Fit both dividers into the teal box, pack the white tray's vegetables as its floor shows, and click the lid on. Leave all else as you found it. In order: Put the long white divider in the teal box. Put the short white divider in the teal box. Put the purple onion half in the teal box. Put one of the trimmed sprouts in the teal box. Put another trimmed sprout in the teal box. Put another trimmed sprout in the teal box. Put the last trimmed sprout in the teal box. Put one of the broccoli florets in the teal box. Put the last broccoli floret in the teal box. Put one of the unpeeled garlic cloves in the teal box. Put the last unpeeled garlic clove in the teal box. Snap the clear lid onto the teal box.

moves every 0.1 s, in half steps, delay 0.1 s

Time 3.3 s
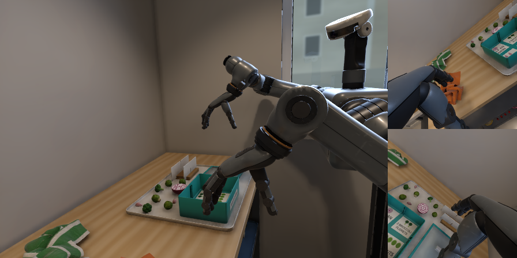C511 R519537477499600500406500535096t517487622i529606623m506607625r482607621e585503547 L517561357500600501594500465096t517513622i529394623m506393625r482393621e612562334

R500464500e500462500 Le518474508
R500466500e500464500 L500498500e516476509
R500470500e500470500 Le512480508
R500476500e500478500 Le510484506
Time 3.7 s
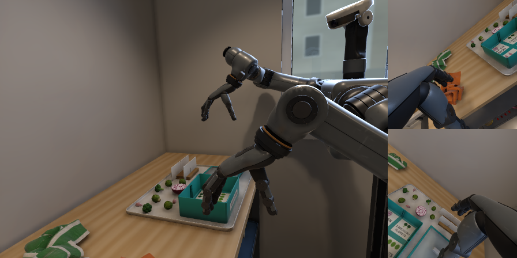C511 R519530477499600500406499535096t517487622i529606623m506607625r482607621e585497547 L517561357500600501594500465096t517513622i529394623m506393625r482393621e615558336

R500484500e500484500 L500498500
R500490500e500490500
hold
hold
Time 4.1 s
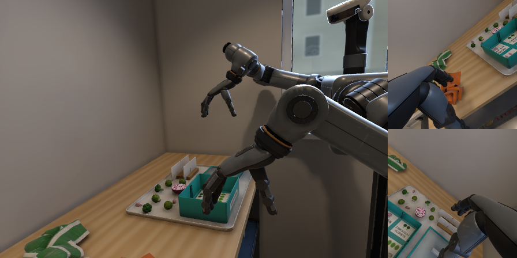C511 R519528477499600500406499535096t517487622i529606623m506607625r482607621e585493547 L517561357500600501594500465096t517513622i529394623m506393625r482393621e616556337

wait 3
Lr501516502
Lr504543493
Lr505562466
Lr503549447
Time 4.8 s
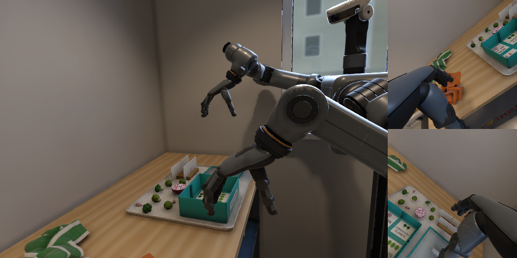C511 R519527477499600500406500535096t517487622i529606623m506607625r482607621e585493547 L517561357500600501594500465096t517513622i529394623m506393625r484411622e616556337

Lr501524454
hold
Lr500500492
L500500502t500499500i500501500m500502500
